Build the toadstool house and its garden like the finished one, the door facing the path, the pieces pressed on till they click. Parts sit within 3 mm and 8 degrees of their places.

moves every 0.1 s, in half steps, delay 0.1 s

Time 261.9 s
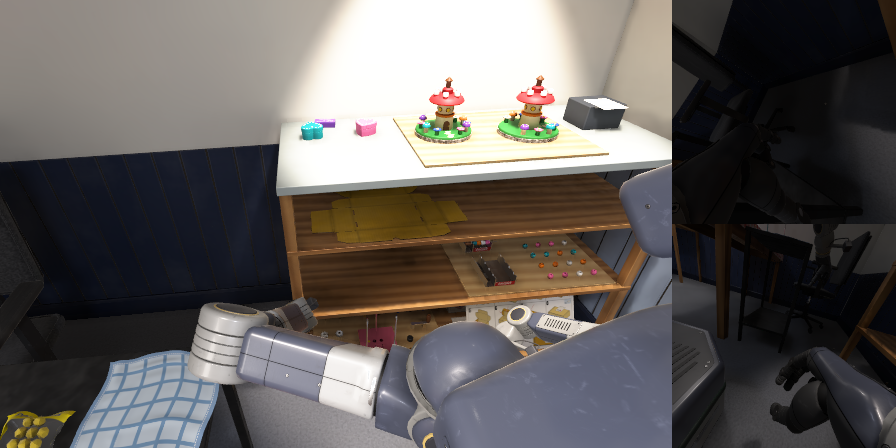C533 R580733401478588458403476502024t515527624i524566626m506566626r490540566l479539559e655661370 L443698404483598487584508446072t515512623i515395624m506456575r490460566l478461560e460599337

R513498501497502499500
R525496502496504498500
R544496505493506497500e520488501
R560494504491506497500e530484502
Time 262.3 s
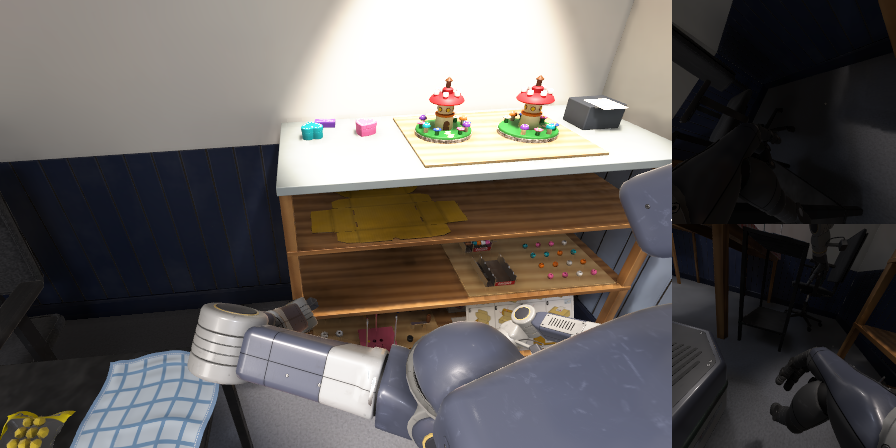C533 R584733402478587457403477504024t515527624i524566626m506566626r490540566l479539559e657661369 L443698404483598487584508446072t515512623i515395624m506456575r490460566l478461560e460599337

R576492503487510494500e538486496
R590490499482512495500e544486490
R604490494480514494500e549482487
R616488487478516493500e556482480
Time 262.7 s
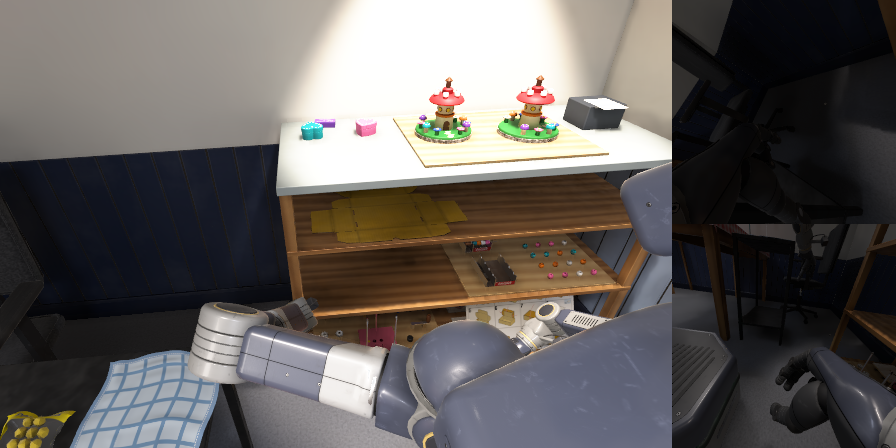C533 R602731402477583449403482515024t515527624i524566626m506566626r490540566l479539559e666658367 L443698404483598487584508446072t515512623i515395624m506456575r490460566l478461560e460599337

R624486474474518493500e560480471
R628482462471520493500e562478464
R630480451470520494500e563476457
R629478437468522495500e560474449
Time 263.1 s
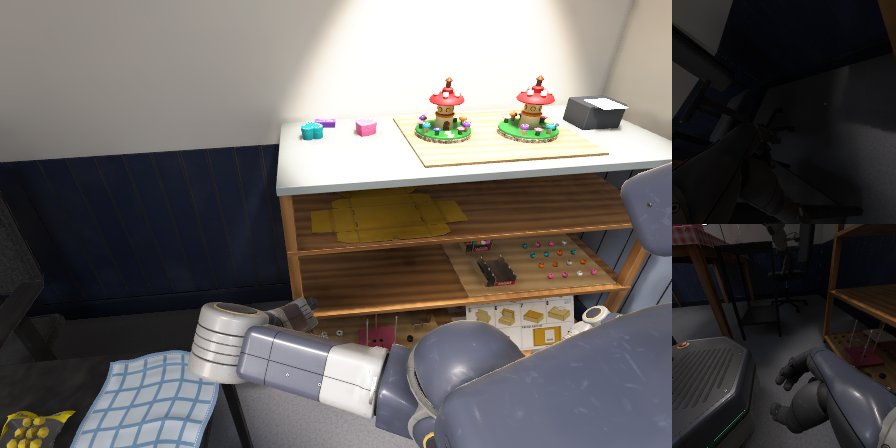C533 R630728394473573437406492532024t515527624i524566626m506566626r490540566l479539559e680653360 L443698404483598487584508446072t515512623i515395624m506456575r490460566l478461560e460599337

R624474426466524499500e555474442
R614472416464524500500e549474439
R605470408465524501500e546474434
R592468404466524503500e538474430
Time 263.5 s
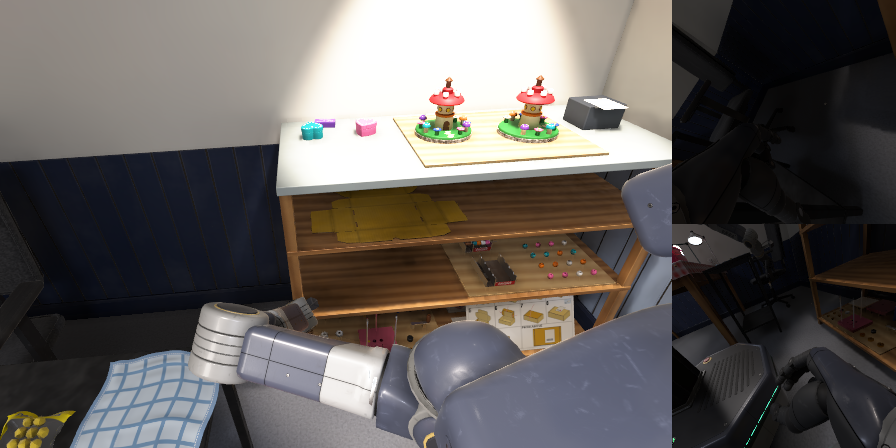C533 R656721377460555426413504550024t515527624i524566626m506566626r490540566l479539559e693648347 L443698404483598487584508446072t515512623i515395624m506456575r490460566l478461560e460599337

R578468404467524505500e529476431
R565468405470524505500e523478433
R552468411473522506500e518480436
R540470419476518506500e512482445
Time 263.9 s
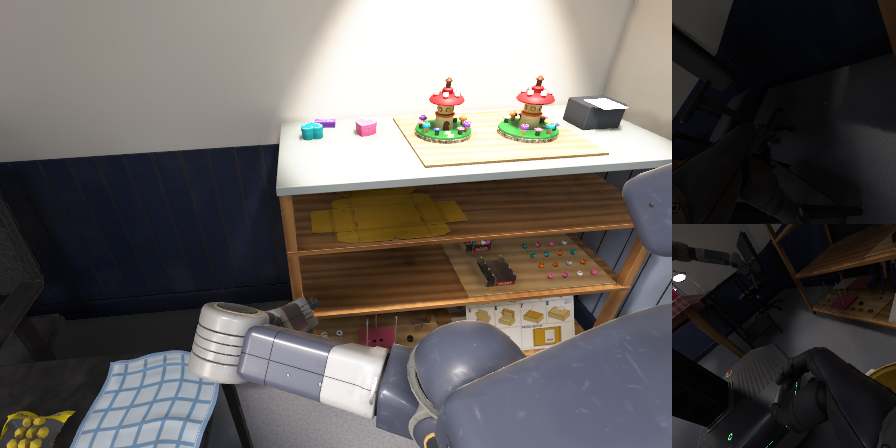C533 R672713355444535425424515564024t515527624i524566626m506566626r490540566l479539559e700642330 L443698404483598487584508446072t515512623i515395624m506456575r490460566l478461560e460599337

R531474430478516507500e508486454
R522478443483514507500e505488461
R514484455489510505500e502492470
R507488471492506503500 L500498500
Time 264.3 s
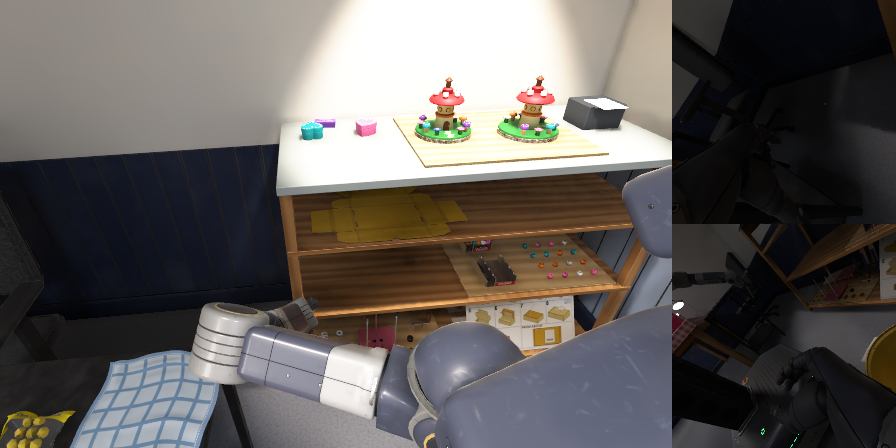C533 R678707341433521429432521570024t515527624i524566626m506566626r490540566l479539559e702639318 L443698404483598487584508446072t515512623i515395624m506456575r490460566l478461560e460599337

R505494485
R501498494498500501500
hold
hold
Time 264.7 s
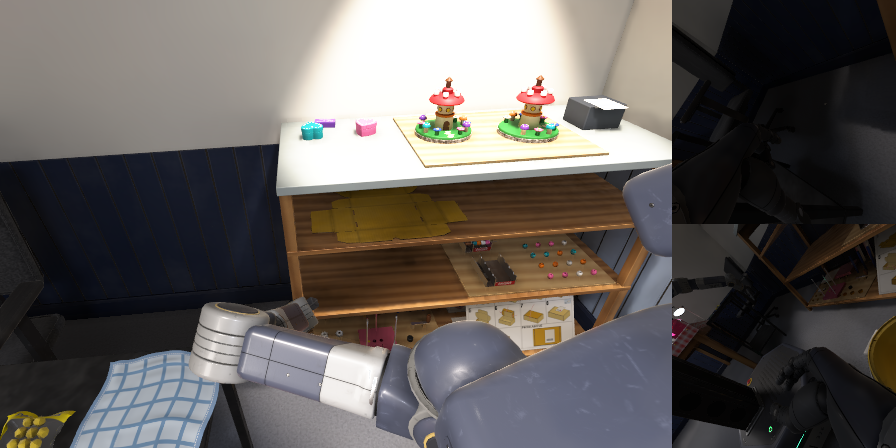C533 R679706338431518430433522571024t515527624i524566626m506566626r490540566l479539559e702638315 L443698404483598487584508446072t515512623i515395624m506456575r490460566l478461560e460599337

hold
hold
hold
R498500501
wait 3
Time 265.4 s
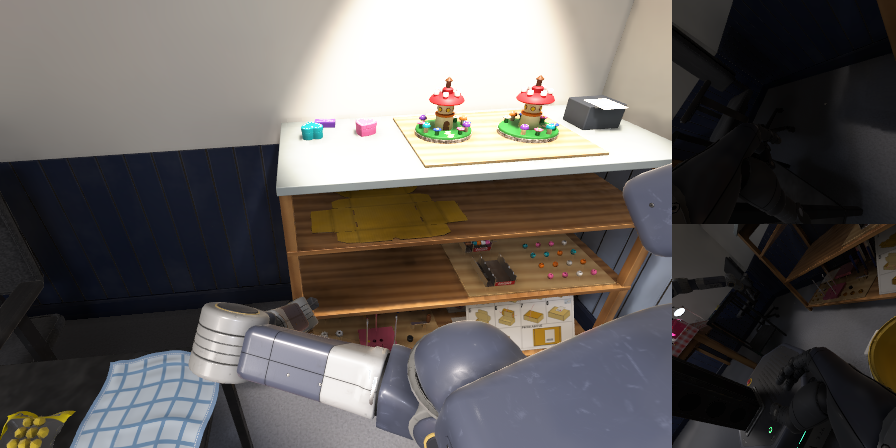C533 R678706338431518429433522571024t515527624i524566626m506566626r490540566l479539559e702638316 L444698404483598487584508446072t515512623i515395624m506456575r490460566l478461560e460599337

B501501500
B505503500
B512508500
B519513499
B526518499
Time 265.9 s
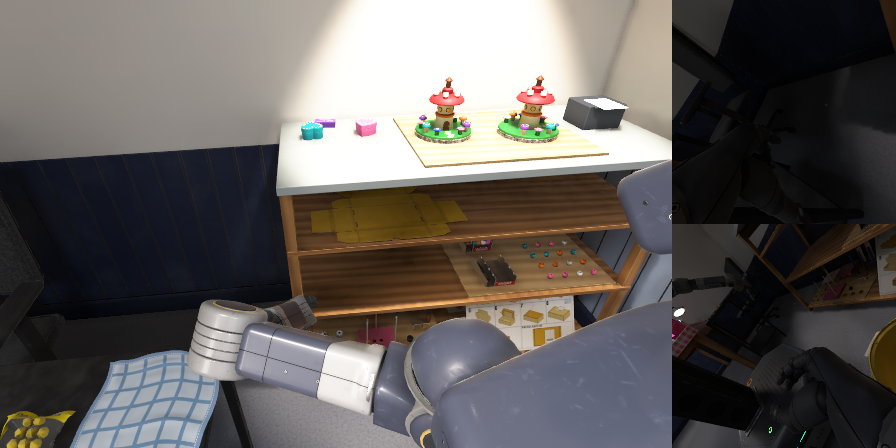C533 R677706340431518430433522571024t515527624i524566626m506566626r490540566l479539559e700638318 L442697406483598488584508446072t515512623i515395624m506456575r490460566l478461560e458599339

B532522499
B538525499
B542528499
B546531499
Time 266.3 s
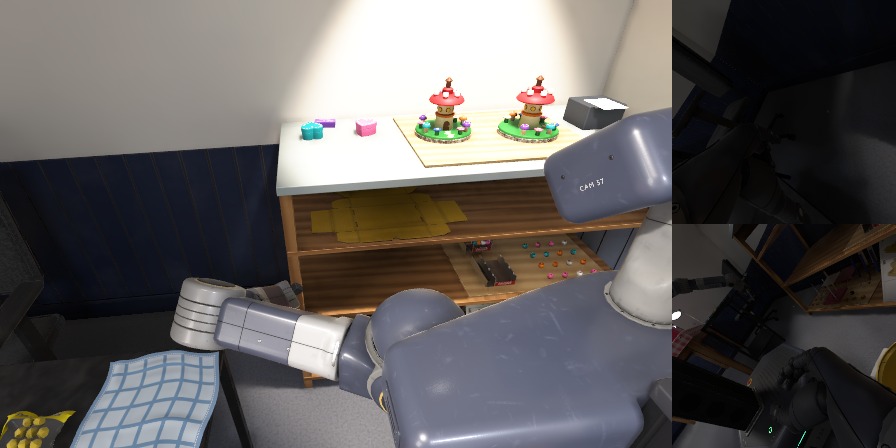C533 R666706353431518430433522571024t515527624i524566626m506566626r490540566l479539559e689638330 L431698420483598488583508446072t515512623i515395624m506456575r490460566l478461560e447599353

B550534498
B553536498
B555537498
B557538499
